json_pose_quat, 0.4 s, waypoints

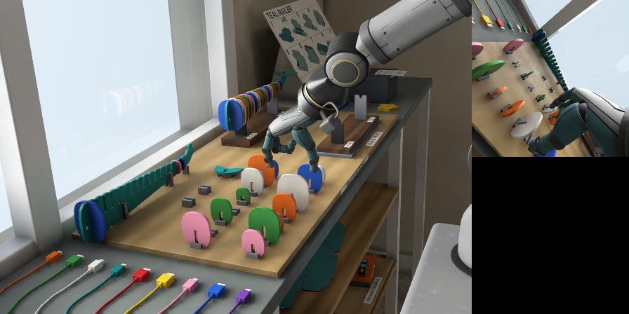R 398 -45 98, 0 -25 -97, 100 0 0, 43, tips 13 1 104, 13 77 105, 5 36 62. Base. Camera 52 847 457, 42 -84 -34, -90 -43 -6
{"arm": {"position": [0.398, -0.045, 0.098], "rotation": [0.091, 0.701, 0.702, -0.089], "gripper": 0.043, "thumb": [0.013, 0.001, 0.104], "index": [0.013, 0.077, 0.105], "middle": [0.005, 0.036, 0.062]}, "base": [0.000, 0.000, 0.000]}

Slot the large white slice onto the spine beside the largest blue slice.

{"arm": {"position": [0.398, -0.047, 0.060], "rotation": [0.091, 0.702, 0.700, -0.092], "gripper": 0.042, "thumb": [0.013, 0.002, 0.104], "middle": [0.005, 0.036, 0.063]}}
